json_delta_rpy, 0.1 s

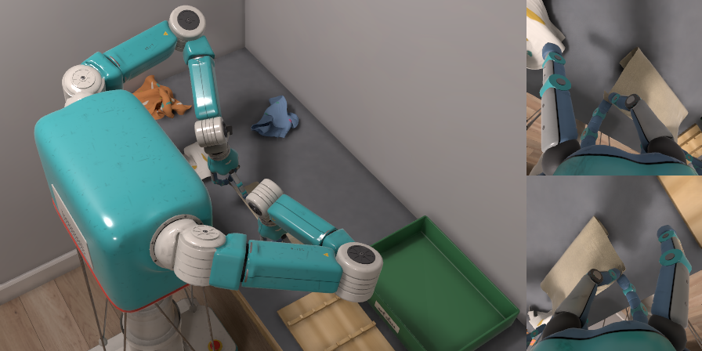R 327 -160 96, 24 2 -97, -97 -1 -24, 0, tips 0 2 120, 75 0 122, 0 14 121, -76 0 122. L 329 79 100, 24 -1 -97, 97 1 24, 0, tips 0 -2 121, 85 0 117, 0 -14 121, -75 0 122. Base. Camera -270 -937 1484, 37 53 -76, 83 -55 2

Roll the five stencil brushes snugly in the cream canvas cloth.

{"right": {"position": {"x": -3.4, "y": 0.0, "z": -6.6}, "rotation": {"roll": 0.0, "pitch": 0.7, "yaw": 0.0}}, "left": {"position": {"x": -3.7, "y": 0.3, "z": -7.1}, "rotation": {"roll": 0.0, "pitch": 0.7, "yaw": 0.0}}}
